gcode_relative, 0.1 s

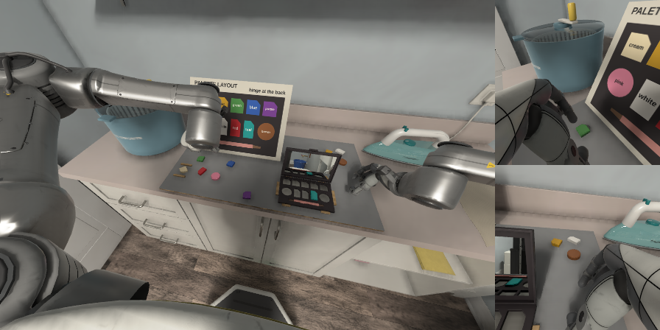R 554 -283 46, 15 42 -89, 94 -35 -1, 24, tips 15 22 122, 17 79 124, 7 47 80, -11 43 71. L 555 249 128, 45 -12 -88, -26 -97 0, 23, tips 15 -23 122, 17 -78 124, 7 -47 80, -11 -43 71. Base. Head 11 47. Camera 133 14 523, 67 13 -73, 19 -98 0

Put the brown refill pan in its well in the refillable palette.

T1 G91 G1 X24.0 Y-2.7 Z0.4 A0.2 B-0.1 C-7.2 S24.3
T2 G91 G1 X0.0 Y0.0 Z0.0 A0.0 B0.0 C0.0 S23.6
